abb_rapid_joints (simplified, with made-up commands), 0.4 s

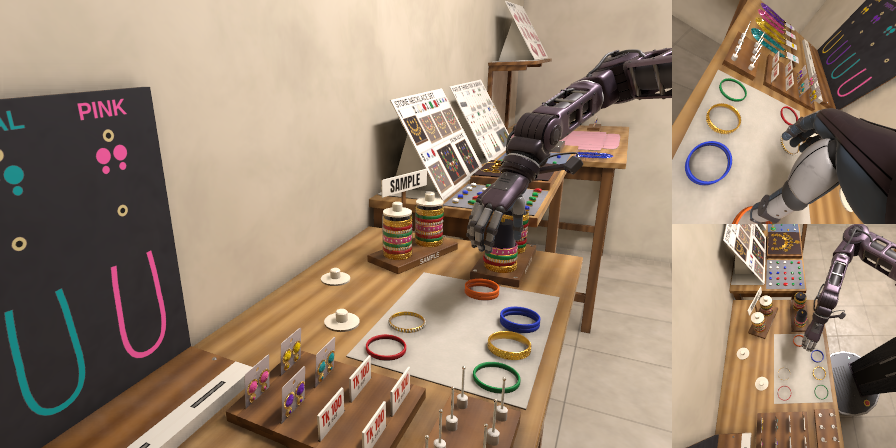R joints 82 71 -104 126 70 -38 6, 395 -163 138, 0 -1 -100, 57 82 -1, 74, tips 12 -4 104, 18 82 105, 4 82 105, -11 83 102, -23 83 88. Torso joints 674. Base. Camera 388 688 454, 33 -89 -32, -94 -34 -4
MoveAbsJ [81.6,70.6,-104.3,126.4,70.5,-37.5,5.5], v10, fine, tool0;
g_MoveTo 73.8;
Set_thumb [12.4,-4.1,104.5];
Set_index [17.8,82.4,105.0];
Set_middle [3.8,82.2,104.8];
Set_ring [-10.7,83.0,102.5];
Set_little [-23.4,82.8,88.4];
Set_torso [674.4];
Set_base [0.0,0.0,0.0];

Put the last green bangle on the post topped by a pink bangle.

MoveAbsJ [70.8,51.9,-99.7,126.3,45.5,-44.8,33.2], v300, fine, tool0;
Set_thumb [12.5,-4.7,104.5];
Set_middle [3.9,81.6,104.8];
Set_ring [-10.6,83.2,102.4];
Set_base [0.0,0.2,0.0];
